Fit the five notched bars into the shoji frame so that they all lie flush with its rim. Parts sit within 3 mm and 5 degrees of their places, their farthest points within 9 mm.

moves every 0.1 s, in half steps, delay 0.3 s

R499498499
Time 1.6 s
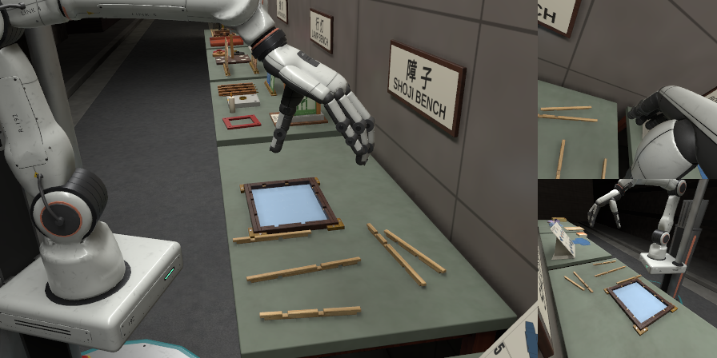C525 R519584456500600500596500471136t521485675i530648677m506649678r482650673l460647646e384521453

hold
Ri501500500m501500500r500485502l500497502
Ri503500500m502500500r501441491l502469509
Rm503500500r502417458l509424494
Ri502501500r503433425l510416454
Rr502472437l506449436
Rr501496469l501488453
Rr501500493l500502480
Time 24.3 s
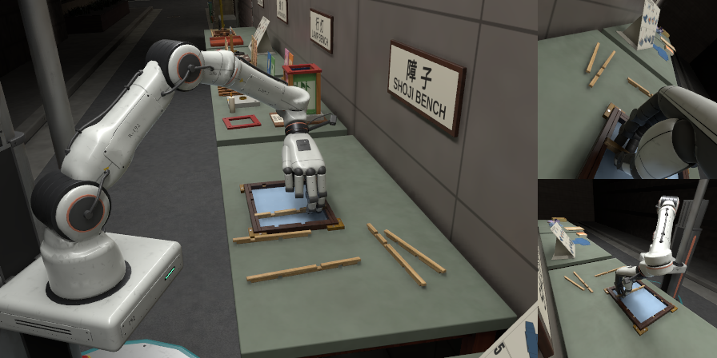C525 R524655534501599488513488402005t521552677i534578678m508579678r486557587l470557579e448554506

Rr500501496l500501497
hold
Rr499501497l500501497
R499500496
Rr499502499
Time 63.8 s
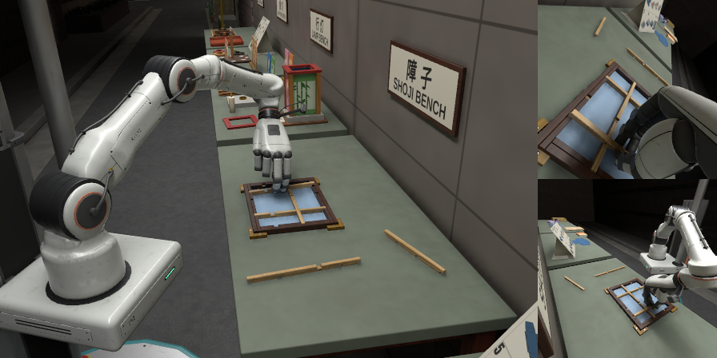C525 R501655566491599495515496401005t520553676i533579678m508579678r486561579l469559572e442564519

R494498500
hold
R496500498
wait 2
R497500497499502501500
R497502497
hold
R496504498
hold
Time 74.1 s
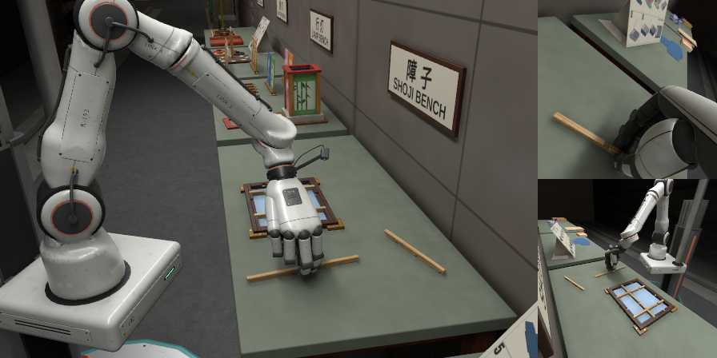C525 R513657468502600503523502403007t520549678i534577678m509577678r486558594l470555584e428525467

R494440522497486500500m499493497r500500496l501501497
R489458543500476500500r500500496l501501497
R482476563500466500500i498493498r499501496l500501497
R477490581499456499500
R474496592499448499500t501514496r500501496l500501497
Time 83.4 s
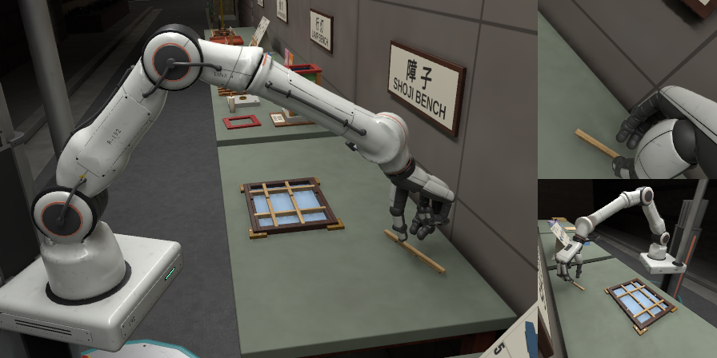C525 R576649484496600500590503544021t522545676i534588678m509588678r486557594l470556585e458541459

hold
R497498500
R494496500
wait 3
R500508500501500499500
R501518501
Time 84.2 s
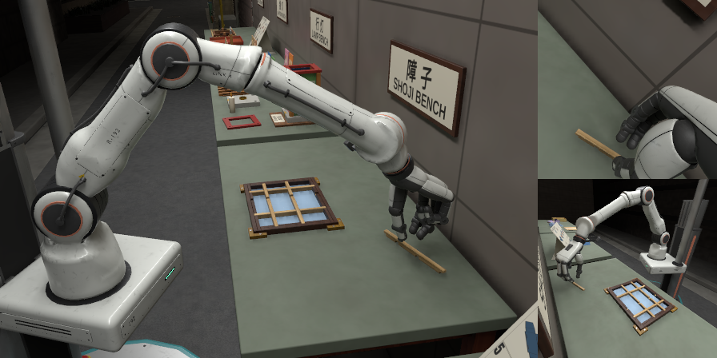C525 R575648484497600500590503544021t522545676i534588678m509588678r486557594l470556585e457540459

R501522501501500499500
R501522501
R499522501501500499500
R497522500
R499520499
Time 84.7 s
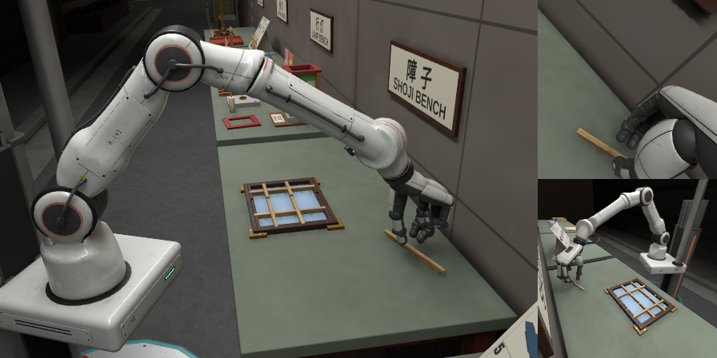C525 R576652485498600501590502544021t522545676i534588678m509588678r486557594l470556585e459542459

R499518499
hold
hold
R496512498t500501501i500499501m500499501
R496514498t500503501i500496501m500496501
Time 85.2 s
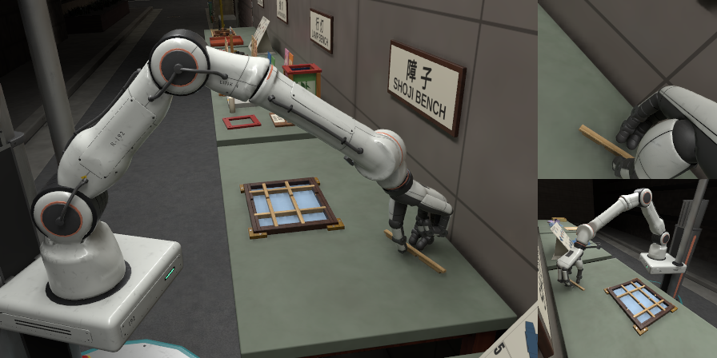C525 R577657485499600502590501544020t522545676i534587678m509588677r486557594l470556585e460543459

Rt500504500i500496500
Rt500507500i500494500m500495500
Rt499508499i500493499m500494499
Ri500493499m500495500
R496516498500500500500t499508499i500494500m500495500
Rt499503499i500499500m500495500
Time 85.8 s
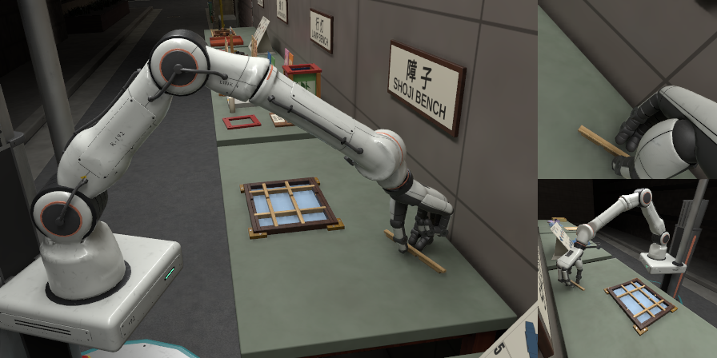C525 R577656485499600502590501544014t522547678i534582679m509582678r486557594l470556585e460543459

Rt500505498i499499499m500499499
Rt500510497i499498499m500498499r500501498l501500498
Rt500515496i499495498m499497498r500500496l501500496
R497512500t500516496i499494498m499496498r500500496
R497492500m499495498r500500496l501501496
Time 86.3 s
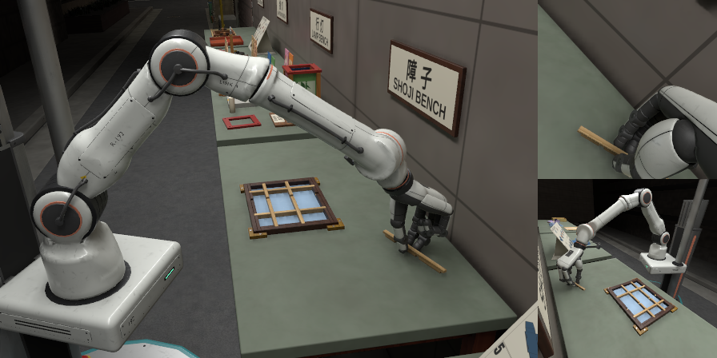C525 R576657485498600501590501544007t522549677i534577678m509577678r486557594l470556585e460544459

R496468501r500500496l501501496
R488446508500496497500t501514496i498494498r500500496
R477438519500490497500m500494497r499501496l500501497
R455456539500478500500r499501496l500501497
R433476557500468500500
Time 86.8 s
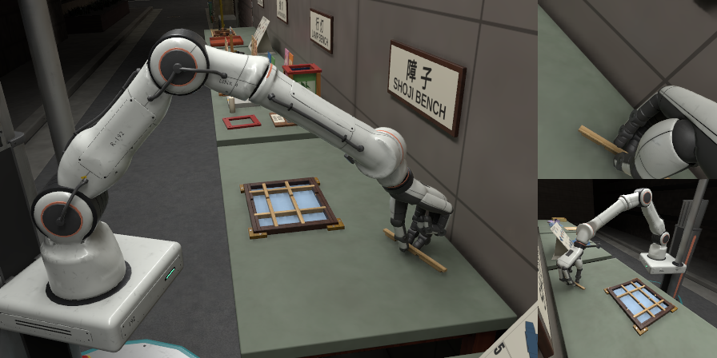C525 R576653485498600502590501544005t521551677i534577678m508578678r486557587l470557578e458541459

R417490572503462500500r500501497l500501497
R407494582503456500500
R404498584503454500500
R402498586504454502500r500502498l500501499
R402498586503454503500
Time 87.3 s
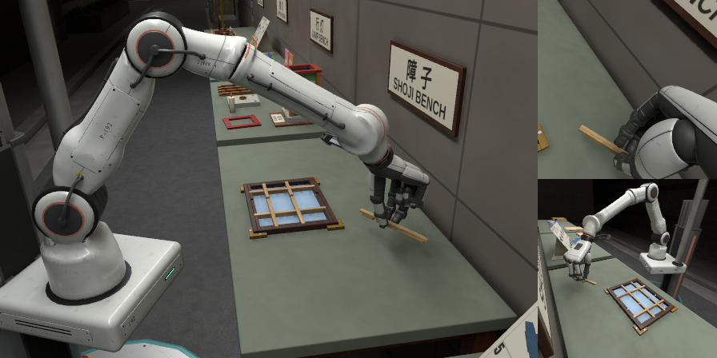C525 R560645500500600501575499566005t521551677i533577678m509578678r486558582l469558574e448534462

R402498586503454503500
R401500587503454503500r499502499
R402498586504454502500
R402498586506454503500
R402500586504454504500
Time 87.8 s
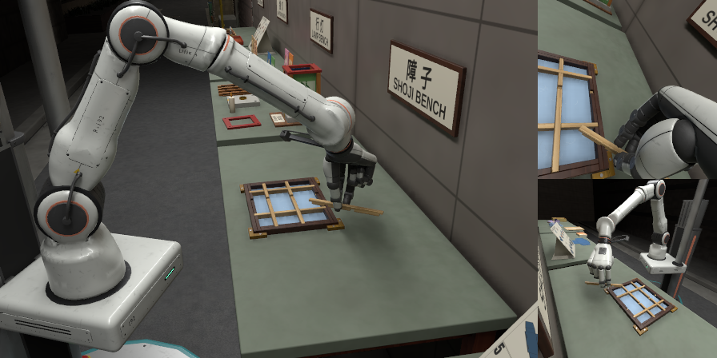C525 R535645523500600502541499591005t521551677i533577678m509578678r486560580l469560572e440530467

R407506582503458503500
R414512575503460503500
R431520558503468503500
R453526541503478503500
R475524520503488503500
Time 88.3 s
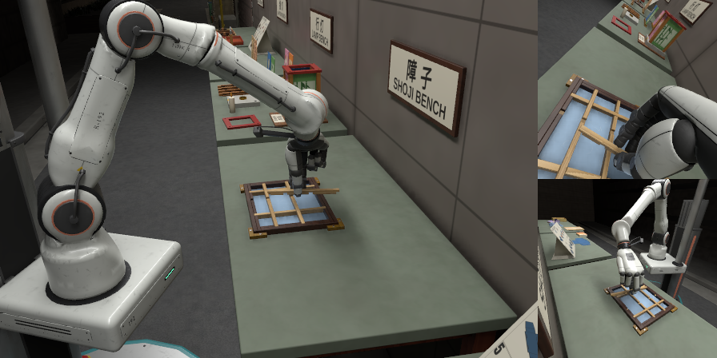C525 R510646546499600503502497600005t521551677i533577678m509578678r486561579l469560572e437530474

R490518507
R497508500
hold
hold
hold
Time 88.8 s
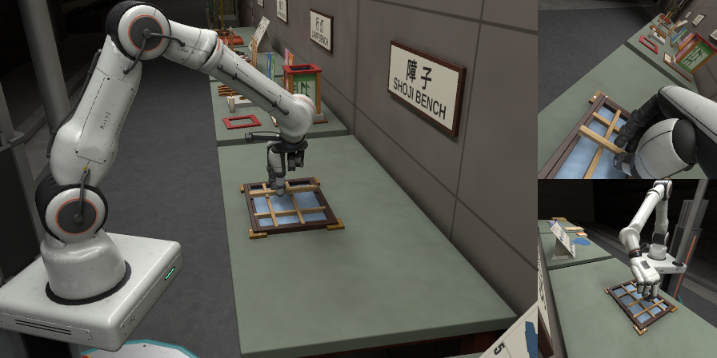C525 R502651554497600503487496599005t521551677i533577678m509578678r486561579l469560572e439532477

hold
R500498500
R503500500501502501500
R506500500500502503500
R504500499
R501502499
R499506499
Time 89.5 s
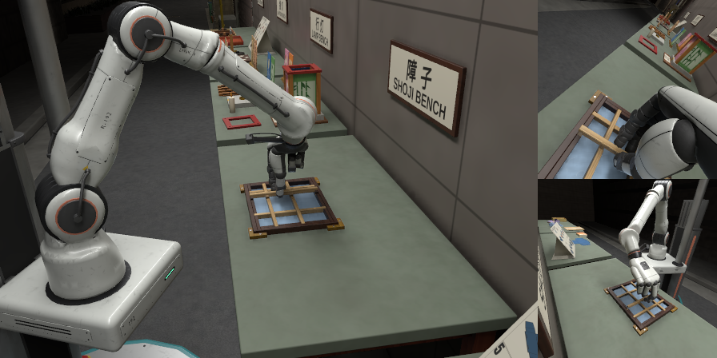C525 R502652554496600504488496599005t521551677i533577678m509578678r486561579l469560572e440533478

R499510499
R499510499
R499510499
R499510499
R499510499
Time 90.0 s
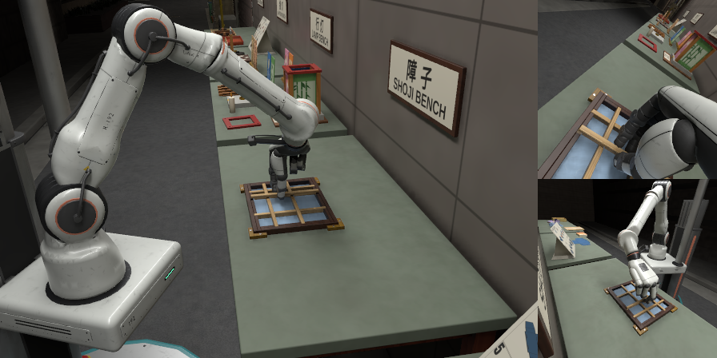C525 R503654554496600504488496599005t521551677i533577678m509578678r486561579l469560572e441533478

hold
R499500499
R499498499
hold
hold
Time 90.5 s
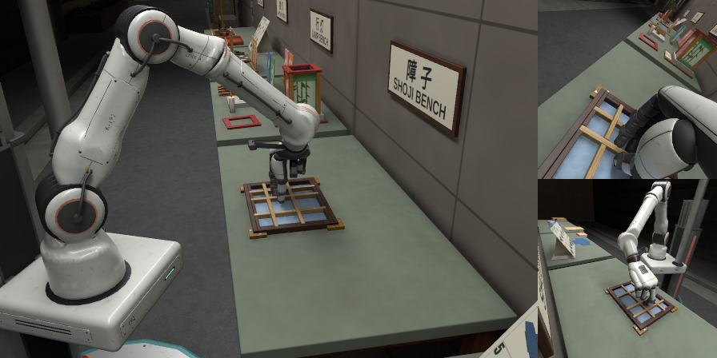C525 R503656554496600504488496599005t522551677i533577678m509578678r486561579l469560572e442534479

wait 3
R499500499t500506498i499496498m500497498
Rt499500500i500499500m500499500
Rt500499500i500501500m500501500
R499496499t500498500i500502500m500502500
R499486499t500498500i500502500m500502500
R500476500t500497500i500503500m500503500
R506472497t500494500i500509500m500508500r500498505l501497503
R514476495497500500500t500496500i500508500l500498504
